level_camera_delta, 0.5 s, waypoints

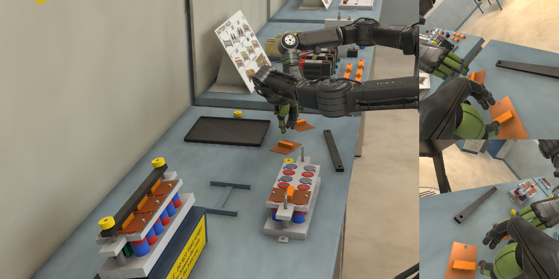R 283 736 1937, 0 100 -1, 13 -1 -99, 28, tips 15 26 125, 24 68 126, 6 68 125, -10 40 66, -22 39 60. L 221 746 1763, 1 100 0, -59 0 -81, 28, tips 15 -26 124, 24 -69 125, 6 -68 125, -10 -40 67, -21 -39 59. Base. Camera 822, -2 40 91, 100 4 0

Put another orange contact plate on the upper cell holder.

R507526520501460499501t500500500i500500500m500500500r500500500l500500500 L499526508500504501499t500500500i500500500m500500500r500500499l500500500 B500500500
